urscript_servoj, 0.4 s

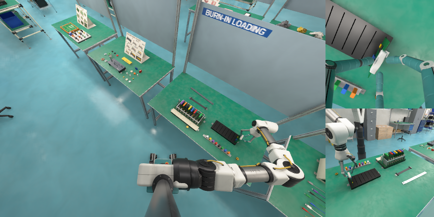R joints 34 92 -61 80 97 -64 117, 329 -766 130, 0 1 -100, -65 -76 0, 29, tips 0 -20 199, 18 10 199, -18 10 200. Torso joints 491. Base. Camera 39 -13 1198, 47 2 -88, 3 -100 -1
servoj([0.5952, 1.6135, -1.0667, 1.3930, 1.6985, -1.1131, 2.0343])
rq_move(213)
set_thumb([0.000, -0.020, 0.199])
set_index([0.018, 0.010, 0.199])
set_middle([-0.018, 0.010, 0.200])
set_torso([0.491])
set_base([0.000, 0.000, 0.0000])

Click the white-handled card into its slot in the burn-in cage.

servoj([0.5813, 1.5978, -1.0774, 1.3836, 1.6894, -1.0852, 2.0367])
set_thumb([0.000, -0.021, 0.199])
set_index([0.018, 0.011, 0.200])
set_base([0.000, 0.000, 0.0001])
